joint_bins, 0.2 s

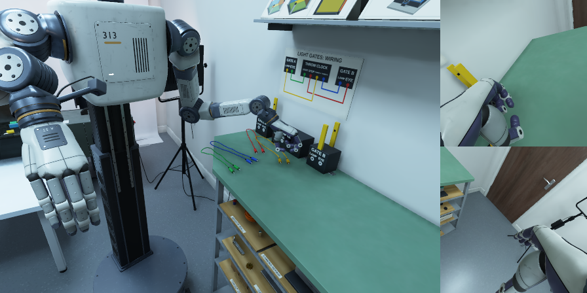R joints 40 65 -41 136 -135 84 -122, 456 -252 261, 0 0 -100, 100 0 0, 96, tips 15 -12 123, 21 106 124, 4 106 125, -13 107 122, -28 104 102. L joints -20 17 34 117 27 -58 15, 406 487 96, 26 -8 -96, -82 -54 -18, 7, tips 17 -31 105, 18 -62 107, 6 -43 74, -10 -41 65, -21 -39 59. Torso joints 843. Base. Camera 860 -307 546, -65 61 -45, 67 74 5

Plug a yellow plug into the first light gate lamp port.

128 128 128 128 128 128 128 255 128 128 128 128 128 128 128 128 128 128 128 128 128 128 128 117 129 143 117 144 130 127 27 128 128 128 128 128 128 128 128 128 128 128 128 128 128 128 128 128 128 128
